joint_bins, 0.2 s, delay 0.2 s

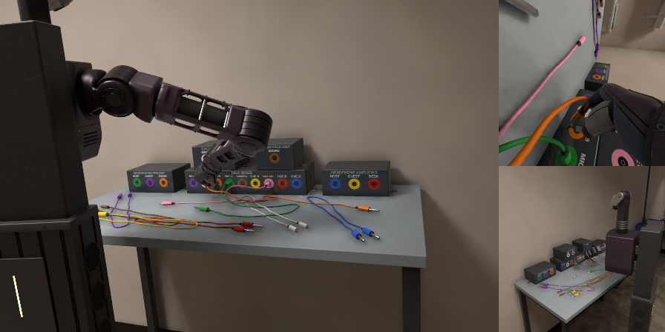R joints 22 69 -52 110 22 -15 -22, 494 -256 44, 75 -22 -62, 28 96 0, 3, tips 15 28 104, 13 50 105, 6 38 52, -9 36 47, -18 35 43. Torso joints 645. Base. Camera -843 -547 363, 97 12 -19, 10 -99 -8

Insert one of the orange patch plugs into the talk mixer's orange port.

124 128 131 130 125 127 130 0 128 128 128 128 128 128 128 128 128 128 128 128 128 128 128 128 128 128 128
